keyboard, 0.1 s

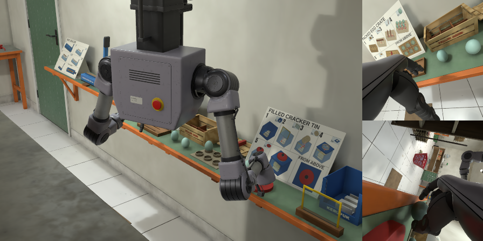R 238 932 1663, 0 45 89, -100 3 -1, 31, tips 15 15 124, 23 78 126, 5 44 75, -11 40 66, -27 38 60. L -173 843 2046, 0 100 0, -49 0 -87, 96, tips 15 12 123, 26 -105 124, 5 -106 125, -16 -106 122, -40 -102 103. Base. Camera 956, 0 37 93, 100 0 0

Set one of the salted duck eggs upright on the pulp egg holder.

R> s1 x4 thumb 0 3 0 index 0 -3 0
